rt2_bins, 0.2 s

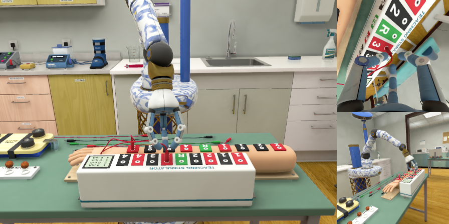R 690 58 974, 46 5 -89, 88 8 46, 27, tips 0 -21 147, 18 11 147, -19 11 147. Base. Camera 1327 74 1297, -94 -1 -34, -1 100 -2

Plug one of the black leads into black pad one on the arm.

0 130 126 147 128 128 128 208 128 128 128 128 128 128 128 128 128 128 128 128
